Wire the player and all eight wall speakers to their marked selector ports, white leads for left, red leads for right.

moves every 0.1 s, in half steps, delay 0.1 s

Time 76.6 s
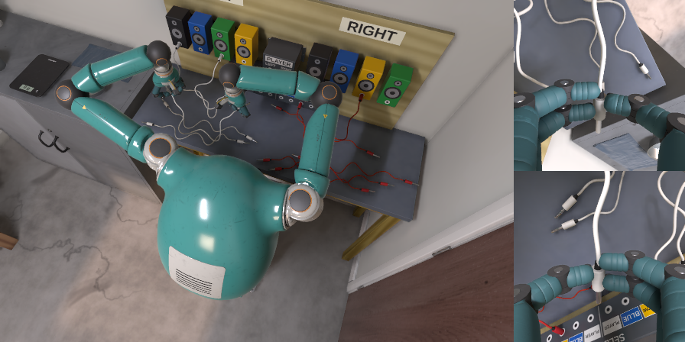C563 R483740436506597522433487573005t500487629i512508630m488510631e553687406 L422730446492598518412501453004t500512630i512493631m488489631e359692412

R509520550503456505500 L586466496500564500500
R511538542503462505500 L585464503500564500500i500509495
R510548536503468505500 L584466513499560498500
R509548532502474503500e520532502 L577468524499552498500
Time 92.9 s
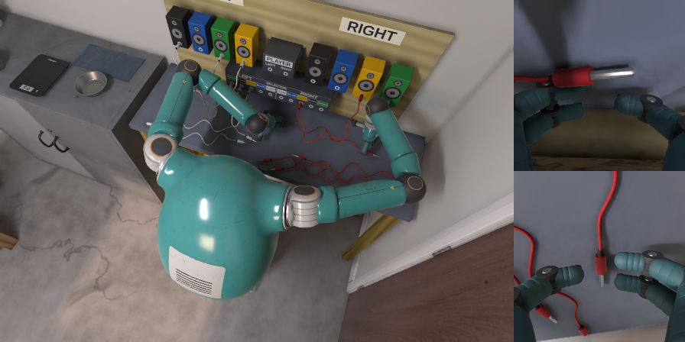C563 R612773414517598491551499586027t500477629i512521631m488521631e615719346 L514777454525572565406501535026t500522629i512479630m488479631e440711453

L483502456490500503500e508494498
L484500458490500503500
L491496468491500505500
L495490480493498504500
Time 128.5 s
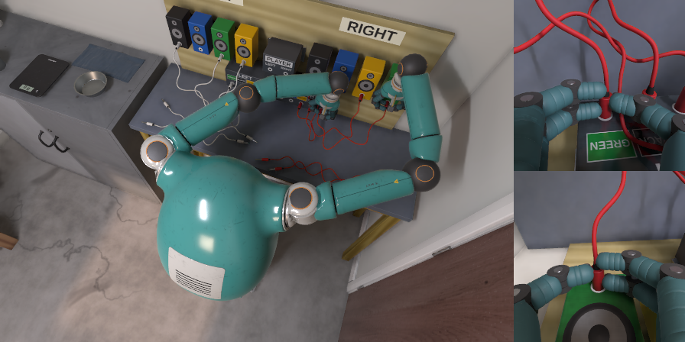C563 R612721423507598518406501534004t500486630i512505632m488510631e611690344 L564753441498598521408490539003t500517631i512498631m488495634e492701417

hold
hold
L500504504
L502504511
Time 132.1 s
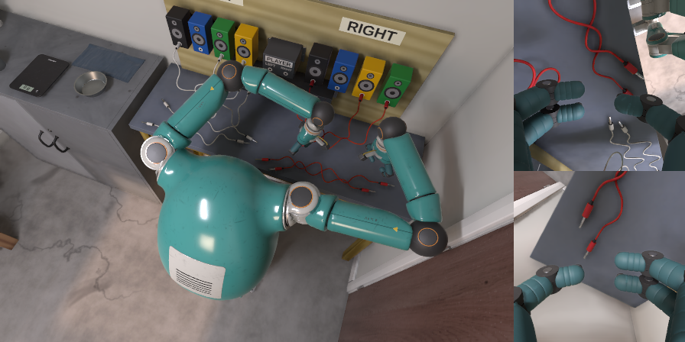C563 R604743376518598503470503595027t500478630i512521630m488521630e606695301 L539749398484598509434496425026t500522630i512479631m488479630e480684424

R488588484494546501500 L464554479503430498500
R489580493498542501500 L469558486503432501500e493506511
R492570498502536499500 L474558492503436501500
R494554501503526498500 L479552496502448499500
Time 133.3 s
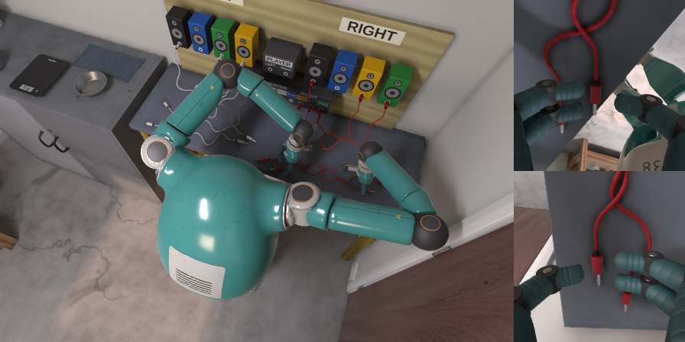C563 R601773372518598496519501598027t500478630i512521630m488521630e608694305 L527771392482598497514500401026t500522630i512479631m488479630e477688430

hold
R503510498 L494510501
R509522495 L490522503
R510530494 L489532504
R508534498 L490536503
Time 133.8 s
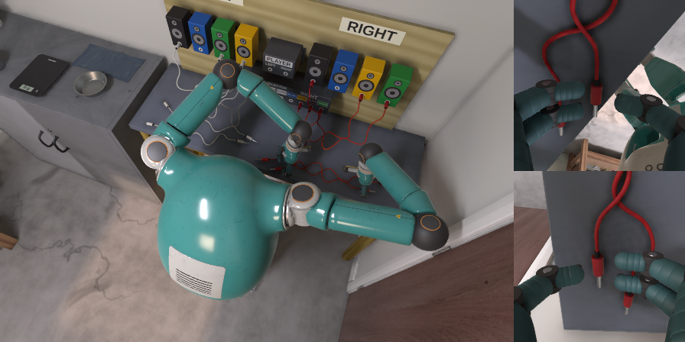C563 R601775371518598495519501598027t500478630i512521630m488521630e607694305 L526774393482598497514500401026t500522630i512479631m488479630e477689430

R504528500 L494530501e506508499
R502518499 L497520499501502502500e507502496
R500508500
L499504498500500500500
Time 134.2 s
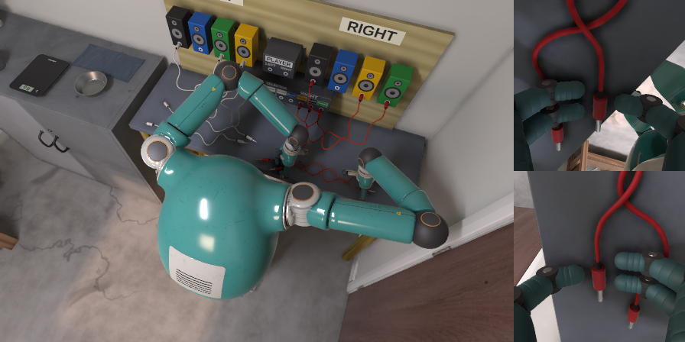C563 R603781371518598496519501598027t500478630i512521630m488521630e608695306 L524780393481598498513500401026t500522630i512479630m488479630e477691431

Ri500500501
hold
Rt500504500i500497501m500496500 Lt500496500i500503501m500504500
Rt500505500i500496501m500495500 Lt500495500i500504501m500505500
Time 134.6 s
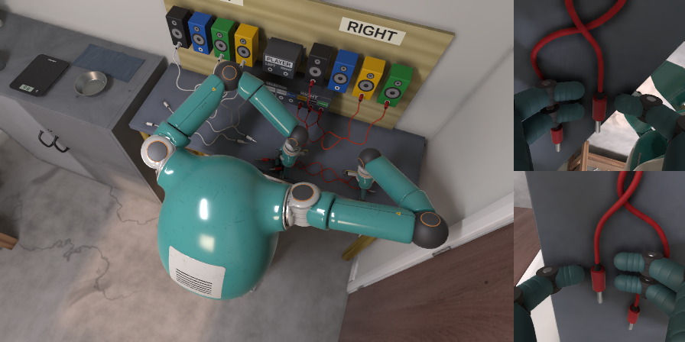C563 R602781371518598496519501598026t500478630i512521630m488521630e608695306 L524780393482598498513500401026t500522630i512479629m488479630e477691431

hold
Rt500503500i500496501m500495500 Lt500497500i500504501m500505500
Rt500503500i500496501m500495500 Lt500497500i500504501m500505500
Ri500496501m500495500 Lm500505500
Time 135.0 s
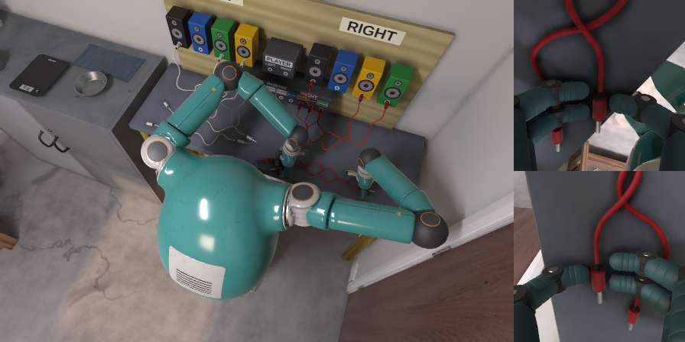C563 R602781371518598496519501598017t500483630i512516630m488516630e608695306 L524780393482598498513500401016t500517630i512483629m488484630e477692431

Rt500503500i500496501m500495500 Lt500497500i500503501m500505500
Rt500504500i500496501m500495500 Lt500496500i500503501m500505500
Rt500504500i500496501m500495500 Li500503501m500502500
Rt500499500i500496501m500501500 Lt500501500i500503502m500499500
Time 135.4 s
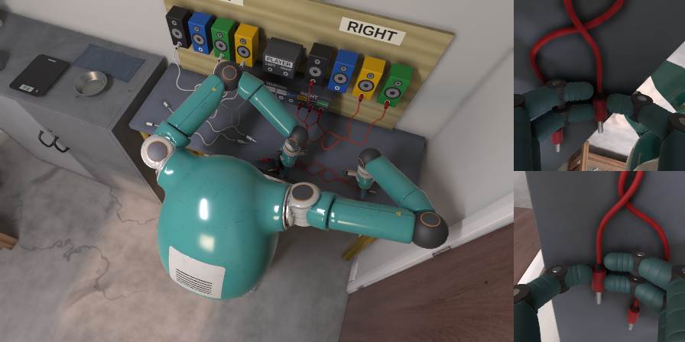C563 R602781371518598496519501598009t500486630i512512630m488511631e608695306 L524780393482598498513500401009t500514630i512487629m488489631e477692431

Rt500498499i500496500m500501499 Li500504501
Ri500495500 Li500504501
Ri500495500 Li500504501
Li500504501
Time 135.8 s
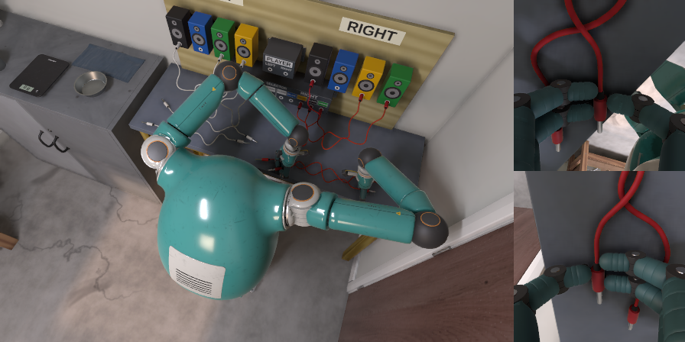C563 R602781371518598496519501598009t500484630i512508630m488512630e608695306 L524780393482598498513500401009t500516630i512491630m488488631e477692431

Rt500502499i500501500 Li500504501
Rt500508497i500497498m500496498 Li500501501
Rt500513494i500493496m500492496 Lt500493497i500502499m500504498
Rt500515491i500490494m500489494 Lt500488493i500506496m500509495
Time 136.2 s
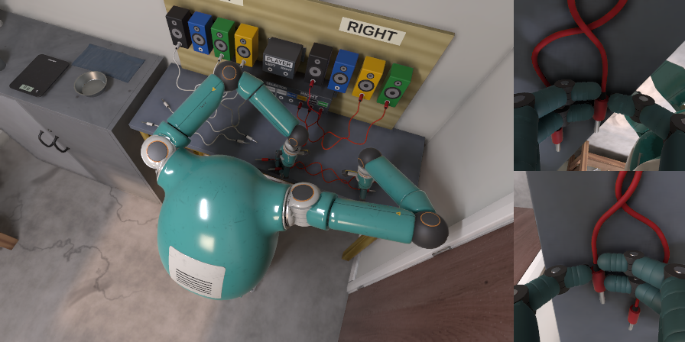C563 R602781371518598496519501598006t500486629i512507630m488511630e608695306 L524780393482598498513500401008t500516630i512493630m488488631e477691431

Rm500489494 L500502500t500484490i500510494m500512493
R500496500t500513492i500489494 L501494502t500486492
R500490500t500510495i500492496m500491496 L501484502m500511494
R502478503498500501500t500509495 L502476503t500490495i500508497m500509496
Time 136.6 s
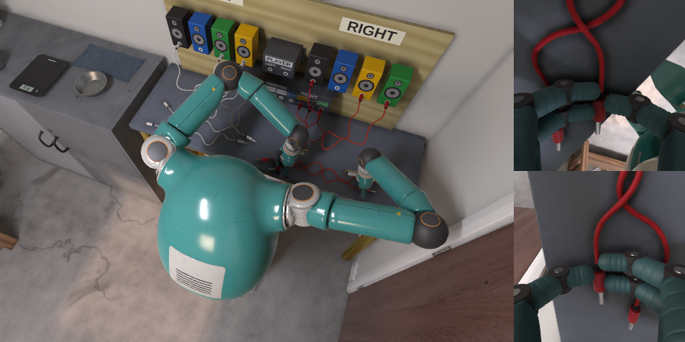C563 R602781371518598495519501598005t500487629i512507630m488511630e608695306 L524779393481598498513500401004t500512629i512493630m488489630e477691431

R507470508i500492496 L502476503t500491495
R517466520498496501500 L502486503i500508496
R528468532498492501500 Li500509495
R538478545500486500500
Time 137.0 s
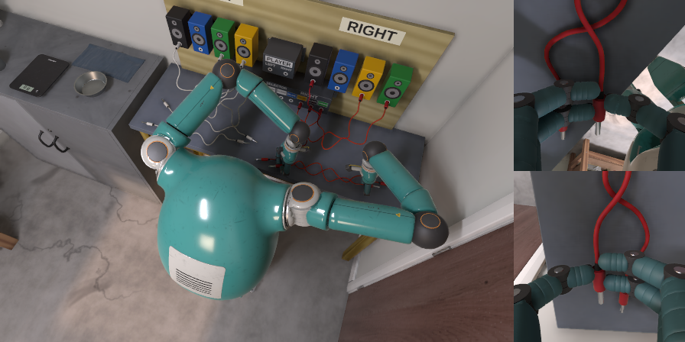C563 R605774374518598495517502599005t500487629i512507630m488511631e608695306 L525775394482598498513500401004t500512629i512492631m488489631e476689431

R547488551502482499500
R549502555502482499500
R545514552502484499500
R535524544501486497500
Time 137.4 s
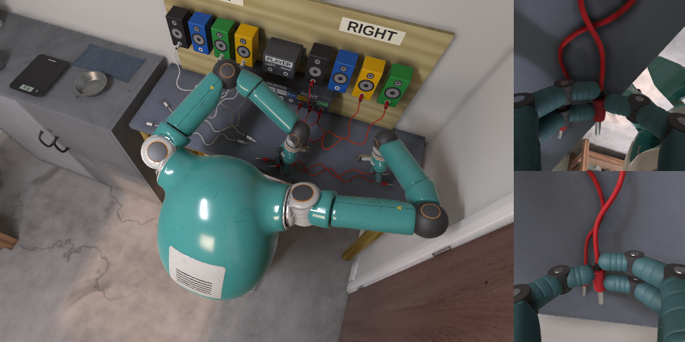C563 R615773385518598498504502600005t500487629i512507630m488511631e611696313 L525775394481598498513500401004t500512629i512493631m488489631e476689431

R527530533501490497500
R517530520
R508526509
R501518502500500500500
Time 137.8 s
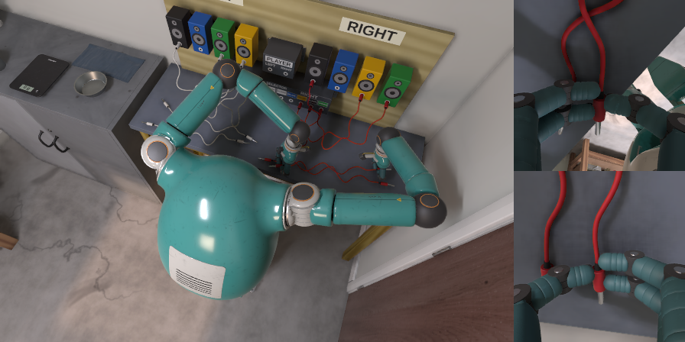C563 R620779392519598499498502600005t500487629i512507630m488511631e613698320 L525775394481598498513500401004t500512629i512493631m488489631e476689431

R500510500
R500506500
hold
hold
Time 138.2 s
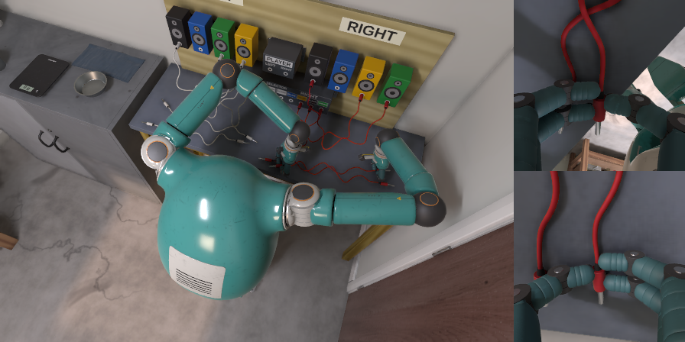C563 R620781392519598499498502600005t500487629i512507630m488511631e613699321 L525775394481598498513500401004t500512629i512493631m488489631e476689431

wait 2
R499500498t500508495i500493496m500493496
Rt500501498i500501499m500500498
Rt500493501i500510500m500507499
Rt500490502i500510500m500510500
R499494498t500490502i500514500m500510500
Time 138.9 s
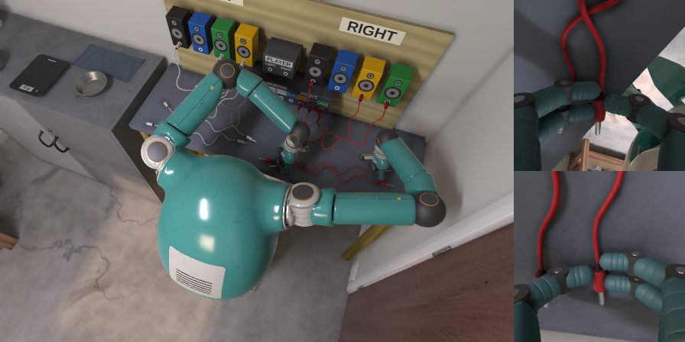C563 R620781392519598499498501600008t500486629i512510630m488512630e613699321 L525775394481598498513500401004t500512629i512493631m488489631e476689431

R498488497t500495500i500508500m500506500
R498480492500504500500m500502500
R499476487500510500500i500501500
R499474475501518502500
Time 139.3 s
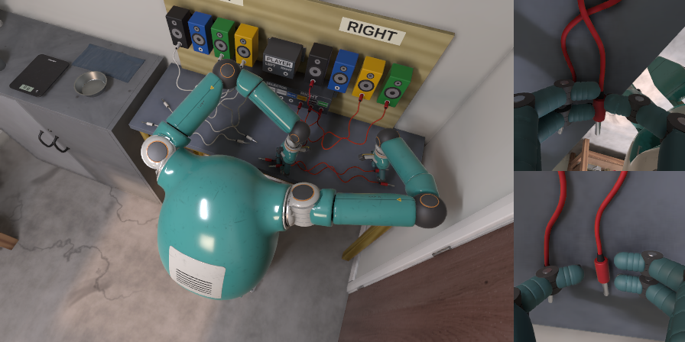C563 R620779391519598498500502600027t500477630i512521630m488521630e613698320 L525775394481598498513500401004t500512629i512493631m488489631e476689431

R499476463500524500500
R502482457500528500500
R503490459500528500500
R502496468500522500500
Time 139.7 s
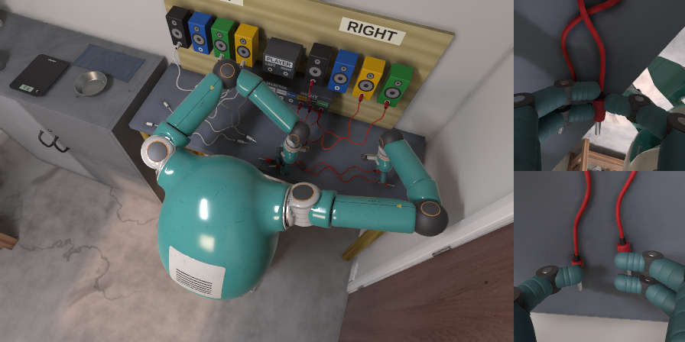C563 R620774383519598496517501599027t500477629i512521630m488521630e611696313 L525775394481598498513500401004t500512629i512493631m488489631e476689431

R499500479500514500500
hold
R501500497
hold
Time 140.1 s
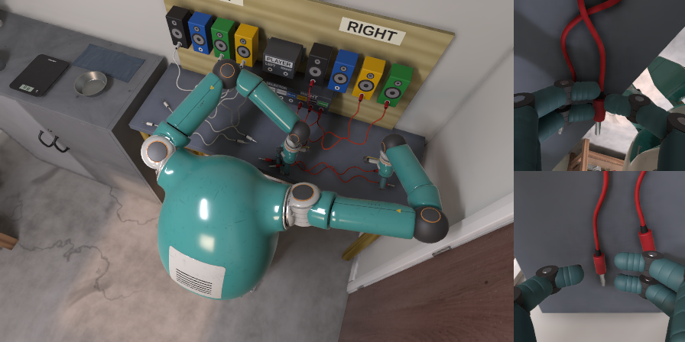C563 R620773378518598494528501596027t500477629i512521630m488521630e609695310 L525775394481598498513500401004t500512629i512493631m488489631e476690431

hold
R503512498500496500500
R509522495500490500500
R508530493498490501500
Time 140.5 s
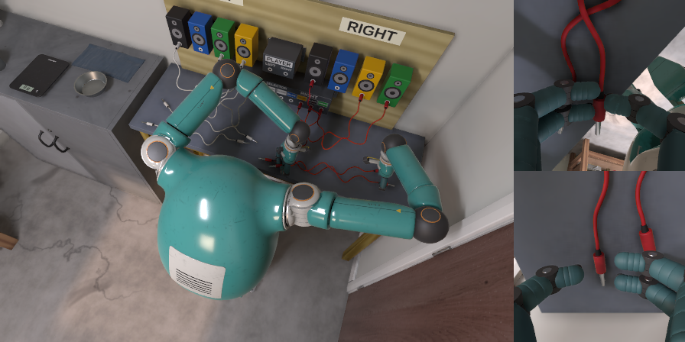C563 R620774378518598494527501596027t500477629i512521630m488521630e609695310 L525775394481598498513500401004t500512629i512493631m488489631e476689431

R506534494500492500500
R503528498500494500500
R500518500
hold
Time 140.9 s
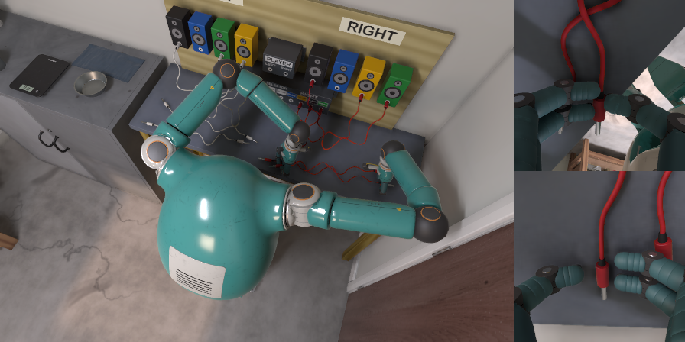C563 R622781377518598495520502598027t500477629i512521630m488521630e610696310 L525775394481598498513500401004t500512629i512493631m488489631e476689431

R500504500i500500501
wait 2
Rt500505500i500497501m500496500 L500500500
Ri500496501m500495500
Rt500505500
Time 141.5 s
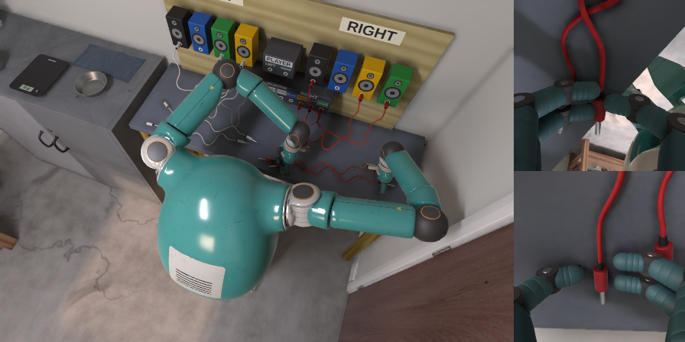C563 R622781377518598495520501598025t500478629i512520629m488521630e610696310 L525775394481598498513500401004t500512629i512493631m488489631e476689431

Rt500503500i500496501m500495500
Rt500503500i500496501m500495500
Rm500495500
Rt500503500i500496501m500495500
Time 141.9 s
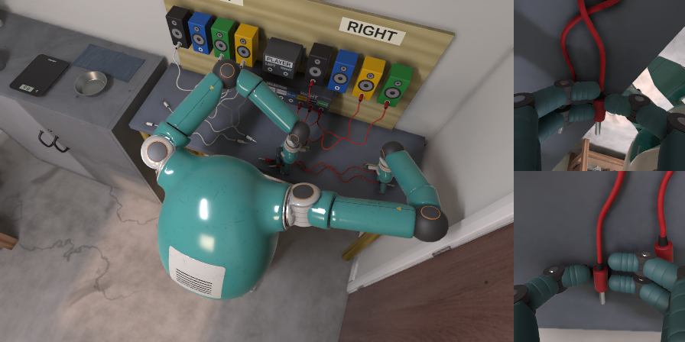C563 R622781377518598495520501598015t500483630i512515629m488515630e610696310 L525775394481598498513500401004t500512629i512493631m488489631e476689431

Rt500504500i500496501m500495500
Rt500504500m500495500
Rt500499500i500496501m500501500
Ri500496501
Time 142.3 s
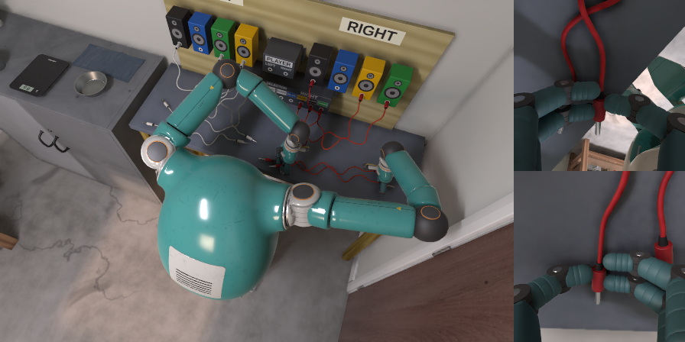C563 R622781377518598495520501598008t500486630i512511630m488511631e610696310 L525775394481598498513500401004t500512629i512493631m488489631e476689431

hold
Ri500496501
Ri500496501
Rt500504498i500499500m500498499
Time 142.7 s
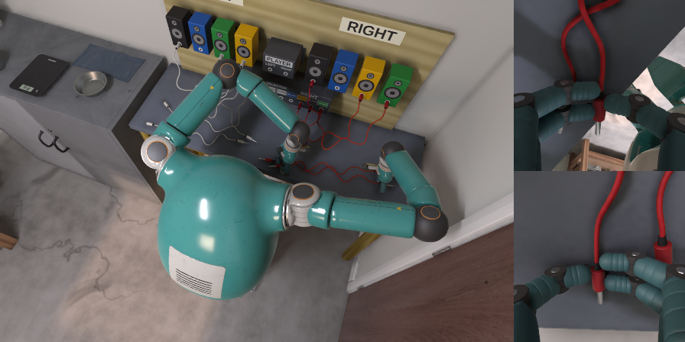C563 R622781377518598495520501598009t500484630i512508630m488512631e610696310 L525775394481598498513500401004t500512629i512493631m488489631e476689431

Rt500510495i500496497m500493497
Rt500514492i500492495m500489495
Rt500514491i500490494m500489494
R499502498t500513492m500489494
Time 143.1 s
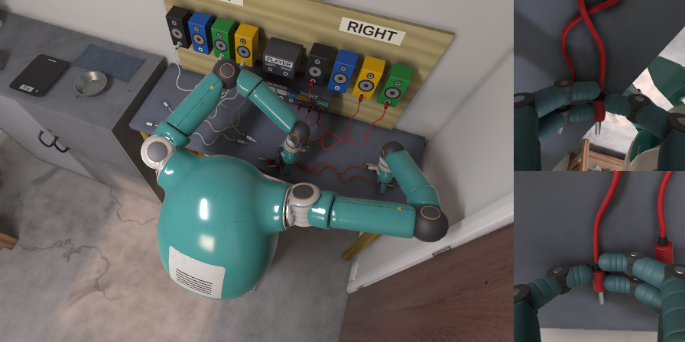C563 R622781377518598495520501598005t500487629i512507629m488511630e610696310 L525775394481598498513500401004t500512629i512493631m488489631e476689431

R499498498t500513492 L500496500
R499490498m500488494 L501492502
R499478498t500512493i500491495m500489494 L500484504500502500500
R499466498t500510495i500493497m500491496 L500476504500506500500
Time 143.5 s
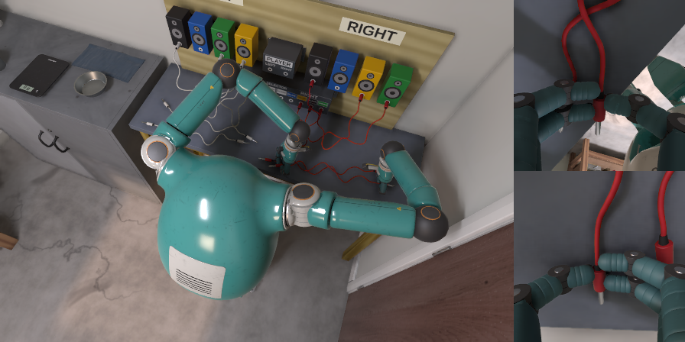C563 R622781377518598495520502598005t500487629i512507630m488511631e610696310 L525774394481598498513500401004t500512629i512493631m488489631e476689431

R499452498m500491495 L500468507500512500500
R500438496i500492496 L500460507500518500500
R498428492500498500500t500510494 L499454510500524500500
R497420490500496500500 L497452511500526500500
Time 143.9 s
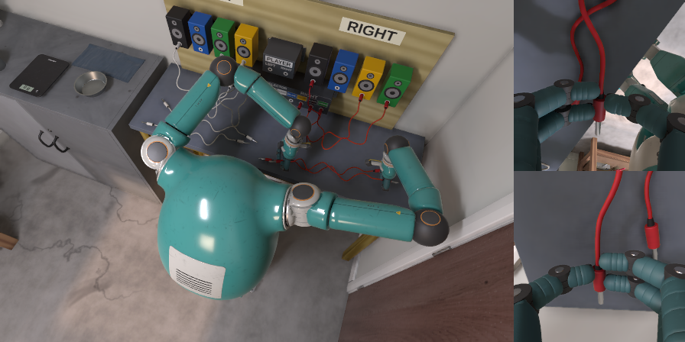C563 R622770377518598495520501598005t500488630i512508631m488511631e608694307 L525767396481598499504500400004t500512629i512493631m488489631e474686431

R495418487500494500500 L494452510500528500500
R495416487500492500500 L494450510501528502500
R494414485500490500500t500511493i500491495m500490494e493504481 L493450509501528502500
R494416485498490501500t500510494m500490495 L495452508500526500500
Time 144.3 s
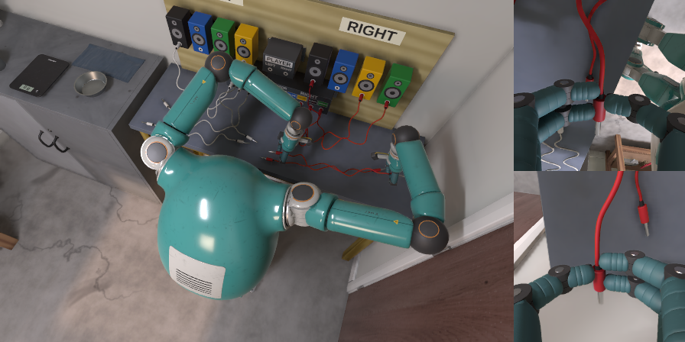C563 R621752374518598496516501599005t500488630i512508631m488511631e605692301 L524757398482598504484500401004t500512629i512493631m488489631e471682431

R494420485498490501500t500511493i500490495 L495456508500524500500e486478497
R492426486500490500500t500513492i500489494m500488494 L497460507500522500500e488478495
R490438487500492500500t500512492i500490494m500489494 L498466504498520501500
R494452490500494500500t500510494i500491495m500490495 L497474502498514501500
